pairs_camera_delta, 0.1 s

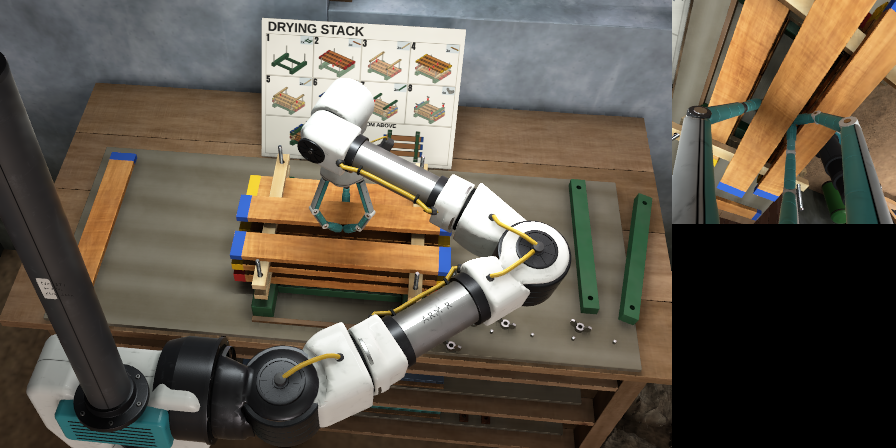R 14 -7 1441, 1 59 81, -10 80 -59, 42, tips 0 -44 199, 7 18 194, -7 18 194. Base. Camera 1302, -1 -59 -81

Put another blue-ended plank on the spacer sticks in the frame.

position x=+0 y=+0 z=-1 rotation rx=+0.1 ry=+0.0 rz=+0.0 grip=-15 thumb thumb_x=+0 thumb_y=+28 thumb_z=-5 index index_x=-1 index_y=-15 index_z=-2 middle middle_x=+1 middle_y=-15 middle_z=-2
